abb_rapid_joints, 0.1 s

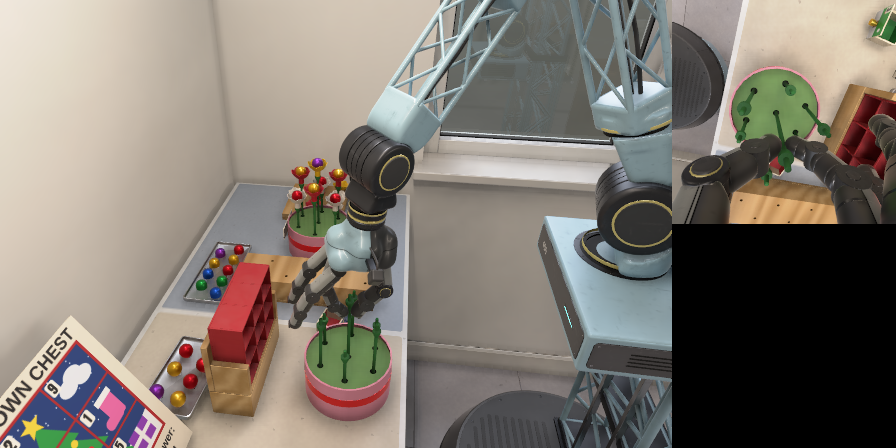R joints 13 19 40 127 -24 34 27, 546 191 206, 11 3 -99, 95 28 12, 2, tips 0 -15 176, 30 95 176, 0 11 179, -30 94 176. Torso joints 484. Base. Camera 473 820 786, 13 -83 -54, -99 -16 0
MoveAbsJ [13.2,18.8,40.0,126.7,-23.6,34.2,27.2], vmax, fine, tool0;
g_MoveTo 2.0;
Set_thumb [0.0,-14.6,175.8];
Set_index [30.3,95.5,175.7];
Set_middle [0.0,10.8,178.6];
Set_ring [-30.3,94.3,176.2];
Set_torso [484.2];
Set_base [0.0,0.0,0.0];

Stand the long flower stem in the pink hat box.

MoveAbsJ [13.2,18.7,40.0,126.8,-23.7,34.1,27.2], vmax, fine, tool0;
g_MoveTo 3.7;
Set_thumb [0.0,-16.2,174.8];
Set_index [30.3,95.1,175.9];
Set_middle [0.0,11.5,177.7];
Set_ring [-30.3,95.2,176.0];
